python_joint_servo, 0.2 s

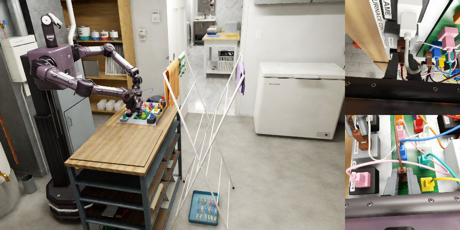R joints 69 13 -99 62 -32 11 -122, 572 112 55, 11 67 -74, 99 -17 0, 15. L joints 89 48 -128 76 -30 46 -148, 510 219 72, -11 -68 -73, 99 -16 0, 15. Torso joints 807. Base. Camera 1001 -1624 848, -8 90 -43, 100 7 -4
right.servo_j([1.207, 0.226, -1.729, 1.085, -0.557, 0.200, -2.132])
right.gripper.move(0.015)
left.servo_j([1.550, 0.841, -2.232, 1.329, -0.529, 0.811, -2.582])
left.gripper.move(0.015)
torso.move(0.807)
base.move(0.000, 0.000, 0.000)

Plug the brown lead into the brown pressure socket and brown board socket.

right.servo_j([1.198, 0.213, -1.736, 1.060, -0.553, 0.207, -2.138])
right.gripper.move(0.000)
left.servo_j([1.534, 0.830, -2.231, 1.311, -0.519, 0.817, -2.584])
left.gripper.move(0.000)
